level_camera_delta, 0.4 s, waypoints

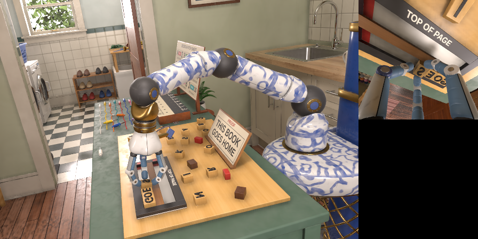R -141 429 704, -13 99 -3, 24 0 -97, 28, tips 0 -19 145, 21 10 146, -21 9 146. Base. Camera 480, -4 35 94, 99 11 0

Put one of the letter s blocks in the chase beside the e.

R498505497502500492485t500501500i494499498m506499498 B500500500
